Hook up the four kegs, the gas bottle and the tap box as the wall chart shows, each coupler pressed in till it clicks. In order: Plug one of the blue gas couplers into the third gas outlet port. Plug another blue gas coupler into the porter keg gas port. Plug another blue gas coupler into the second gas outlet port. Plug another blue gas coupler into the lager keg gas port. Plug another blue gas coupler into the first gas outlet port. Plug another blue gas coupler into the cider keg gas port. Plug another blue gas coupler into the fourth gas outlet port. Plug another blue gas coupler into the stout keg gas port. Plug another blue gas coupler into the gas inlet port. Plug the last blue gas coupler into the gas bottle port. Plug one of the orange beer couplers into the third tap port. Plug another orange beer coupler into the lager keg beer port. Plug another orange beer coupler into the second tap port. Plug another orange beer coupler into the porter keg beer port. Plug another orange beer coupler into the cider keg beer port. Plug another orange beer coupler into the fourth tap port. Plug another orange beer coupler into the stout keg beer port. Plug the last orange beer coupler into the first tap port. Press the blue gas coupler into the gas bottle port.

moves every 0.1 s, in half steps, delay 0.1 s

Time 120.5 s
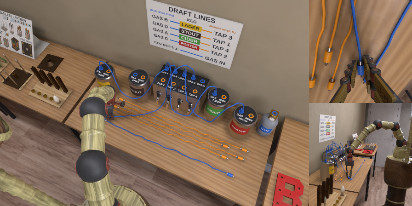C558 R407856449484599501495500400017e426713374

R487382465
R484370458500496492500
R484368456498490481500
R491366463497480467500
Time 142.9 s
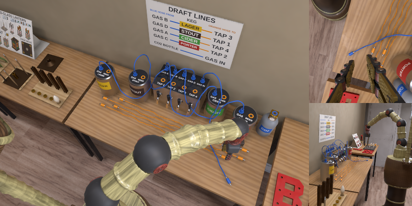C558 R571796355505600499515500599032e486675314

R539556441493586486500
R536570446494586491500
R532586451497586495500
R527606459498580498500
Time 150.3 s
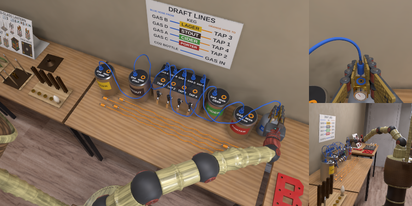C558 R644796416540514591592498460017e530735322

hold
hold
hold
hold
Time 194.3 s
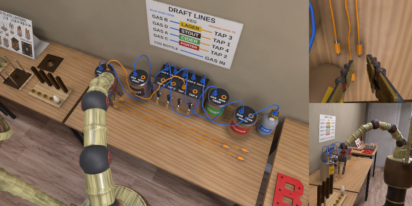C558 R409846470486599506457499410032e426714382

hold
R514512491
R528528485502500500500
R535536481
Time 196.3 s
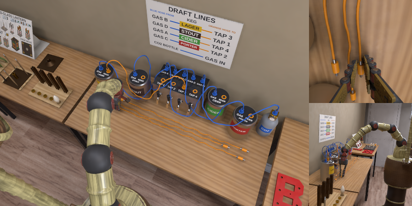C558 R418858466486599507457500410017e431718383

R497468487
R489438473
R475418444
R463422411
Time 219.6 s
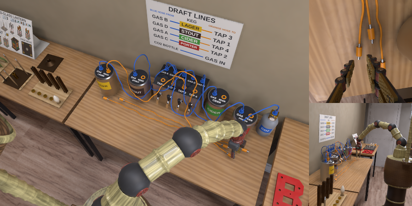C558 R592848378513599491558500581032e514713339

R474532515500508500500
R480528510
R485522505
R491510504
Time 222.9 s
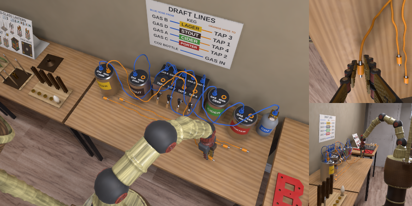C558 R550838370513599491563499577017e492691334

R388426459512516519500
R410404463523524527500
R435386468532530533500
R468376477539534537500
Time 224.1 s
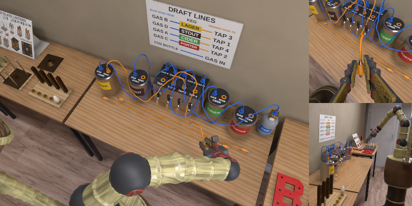C558 R543777365485570570598500521017e472665297

R615432546555540503500
R622442551551540498500
R625452556548538495500
R625462558544538493500
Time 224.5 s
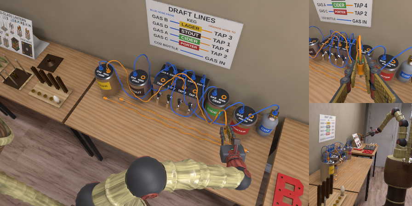C558 R568765376506540591600499494017e482670296

R624472562538536492500
R619484569530532492500
R613498574520526494500
R600526580511518496500
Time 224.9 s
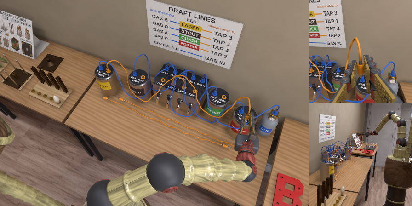C558 R596762392529516594596499471017e498684305

R582556578
R557592563502506498500
R532612543
R512614521
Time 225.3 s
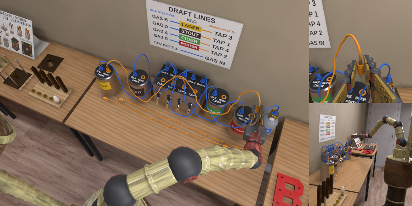C558 R610779406533514593594499467017e512700314

R502600511
R503574513
R506546522
R510520533
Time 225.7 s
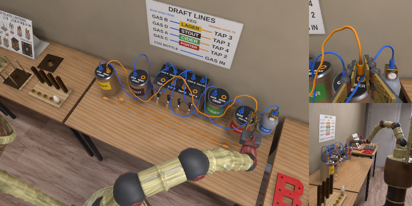C558 R611796409533513593594499467017e518712318

R509506535
R506498522
hold
R496494497
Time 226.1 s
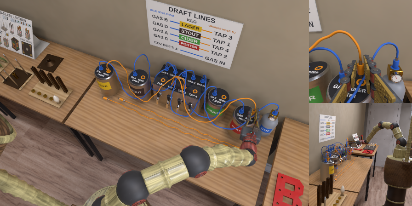C558 R613798414533514593594499466017e519715321

R496494497
hold
hold
R490494508
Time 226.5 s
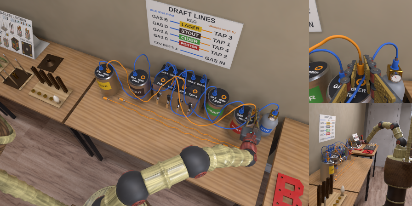C558 R613798414534514593594499466017e519715321

R483494515502502498500
R480498516
R481506512
R491514506
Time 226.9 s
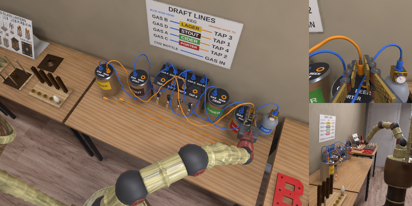C558 R610798417534513593594498465017e518715323

R496522499
R504518493
R508506489
R511496486
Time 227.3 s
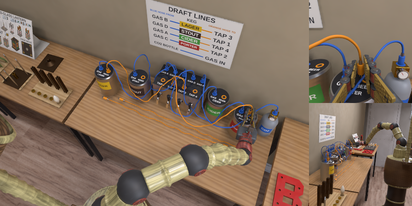C558 R611802417534512593594498465017e519718324

R514496480
R524496474
R528496471
R520494480
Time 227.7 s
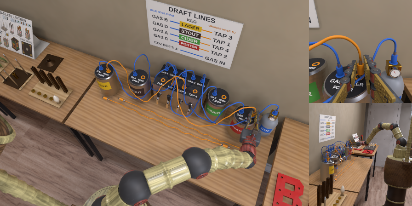C558 R615802413534513593594498466017e521719321

R503494495
R486492509500500500500
R476490518
R476490518
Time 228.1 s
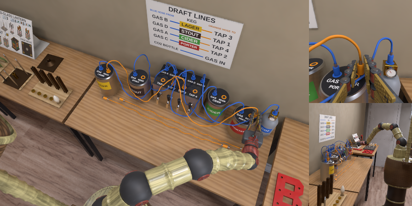C558 R616802412534513593594499466017e522719320

R483490511
R491492504
hold
hold
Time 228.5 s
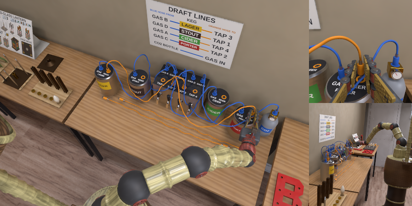C558 R613801414534513593594498466017e520718322

hold
hold
R508480483498500500500
R519468467496500501500
R524476462
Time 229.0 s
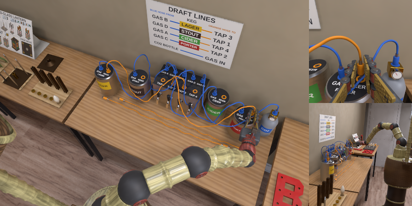C558 R614800414534513593594498466017e520717321

R519498469
R509516484
R500522498
R489516512
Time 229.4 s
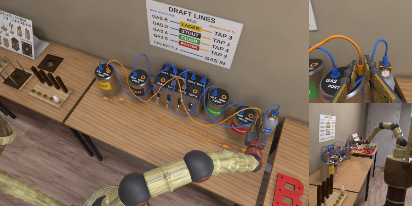C558 R618799407534515593594499466017e522717318

R481504523
R474496529
R468494534
R468494536
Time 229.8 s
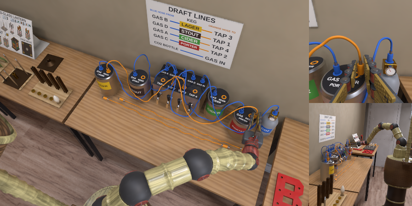C558 R615802412534515593594498466017e521718320

R471498533
R481498521
R493494505
R505490487
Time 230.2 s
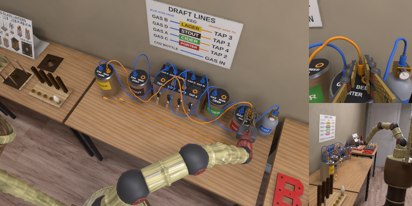C558 R610802418534515593594498466017e519717324

R511490478
R510490480
R507492487
R501494494
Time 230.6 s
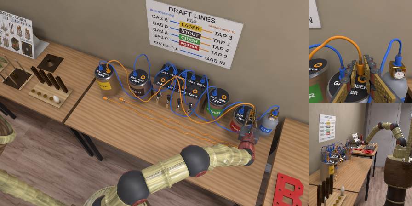C558 R612801415534515593594498466017e520717322

R498494498
hold
hold
R496496497
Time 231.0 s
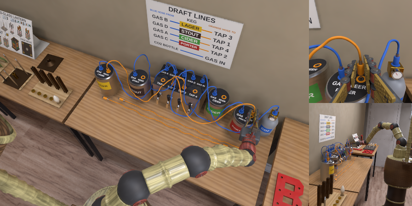C558 R613801415534515593594498466017e520717322

hold
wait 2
R498498500502500498500
R498502498505500497500
R498508498
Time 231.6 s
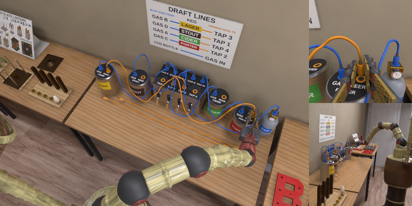C558 R613801414534514593594498466017e520717322

R496510497
R496510499
R496514499
R495520497
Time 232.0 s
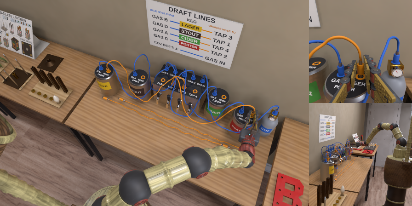C558 R613803414534512593594498466017e521720322

R495528495497500504500
R493532494495500505500
R493540494
hold
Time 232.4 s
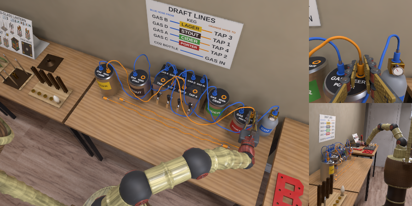C558 R613805414534511594594498466017e523723323

R493532494
R495516497493500503500
R496498497498500502500
R496492497
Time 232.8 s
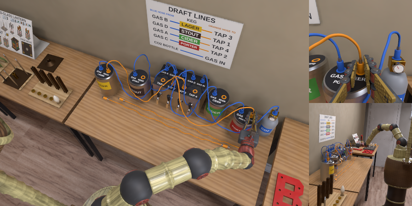C558 R613807415534512593594498466017e523723323

hold
hold
hold
hold
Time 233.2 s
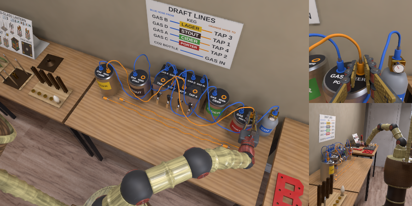C558 R613807415533512593594499466017e522722322

R496494497500500498511
R496496497
R496498497
hold
hold
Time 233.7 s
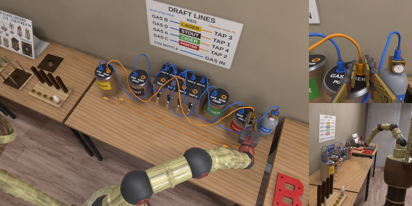C558 R613807415533512593594498466017e522723322

hold
hold
hold
hold
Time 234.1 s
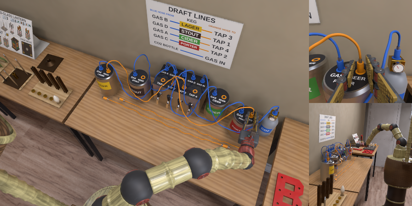C558 R613807414534512593594498466028e522723322

R486488469500500500504
R474476438
R464458407494498501500
R458448394485494505500
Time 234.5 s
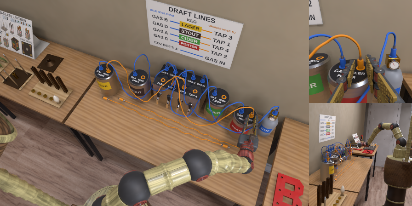C558 R610805406534513593594498466029e521719319

R454436386472486509500
R449434388459476512500
R448434395449466512500
R448442406443462511500
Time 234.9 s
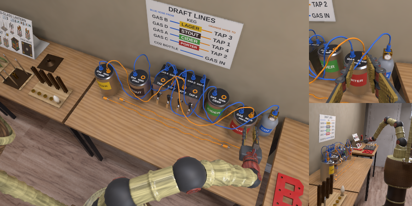C558 R600793383522535591597498478032e513698305

R451454419437460508500
R453464429438458504500
R453474439439458500500
R455484448440456494500
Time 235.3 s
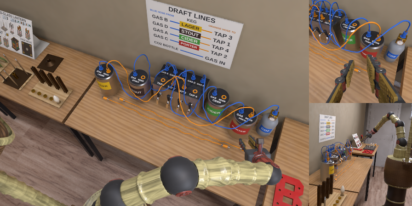C558 R590785367496571571600498507032e505682300

R456492456441456488500
R457504461442456484500
R458514465445454481500
R459526469448452477500
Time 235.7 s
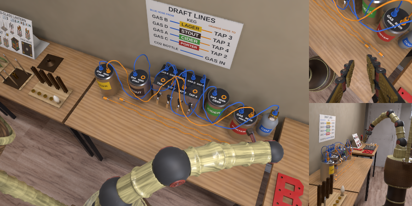C558 R582785357488593534593498538032e499677305

R460546474450452474500
R462564478455450470500
R465594483465450470500
R471616490473450474500
